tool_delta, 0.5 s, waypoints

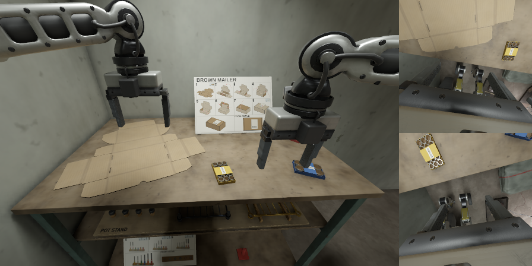R 187 221 252, 0 100 0, 100 0 4, 90. L -145 168 347, 0 100 0, 100 0 0, 110. Base. Head 0 30. Camera 403, 0 50 86, 100 0 0

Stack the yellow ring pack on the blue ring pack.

R647407595500501483495 L500500500 B500500500
